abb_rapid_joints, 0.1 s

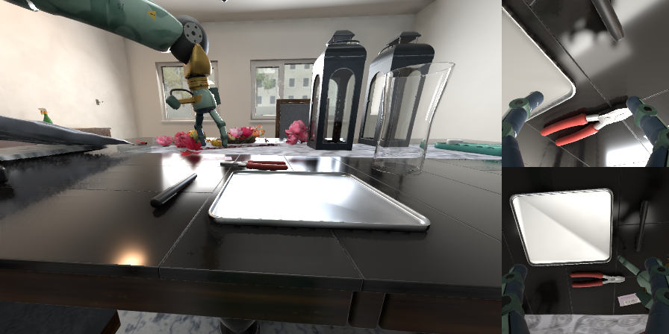R joints 143 18 -95 91 130 -98 -16, 358 2 252, 0 0 -100, 0 100 0, 83, tips 0 -50 96, 0 49 97. L joints 125 38 -114 96 -70 69 103, 471 106 75, 9 -16 -98, 64 77 -7, 61, tips 0 36 96, 0 -36 97. Torso joints 199. Camera 134 7 112, 97 6 -25, 7 -100 0
T_ROB_R: MoveAbsJ [143.4,18.4,-95.1,91.1,130.3,-97.8,-16.4], vmax, fine, tool0;
T_ROB_R: g_MoveTo 83.2;
T_ROB_R: Set_thumb [0.0,-49.5,96.4];
T_ROB_R: Set_index [0.0,49.0,96.9];
T_ROB_L: MoveAbsJ [125.4,37.9,-114.1,96.2,-70.1,69.2,102.9], vmax, fine, tool0;
T_ROB_L: g_MoveTo 61.4;
T_ROB_L: Set_thumb [0.0,36.4,96.5];
T_ROB_L: Set_index [0.0,-35.9,96.8];
Set_torso [199.5];

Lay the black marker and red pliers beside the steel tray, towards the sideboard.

T_ROB_L: MoveAbsJ [122.1,34.8,-111.0,89.1,-68.7,69.1,90.1], vmax, fine, tool0;
T_ROB_L: g_MoveTo 61.2;
T_ROB_L: Set_thumb [0.0,36.3,96.3];
T_ROB_L: Set_index [0.0,-36.2,96.6];
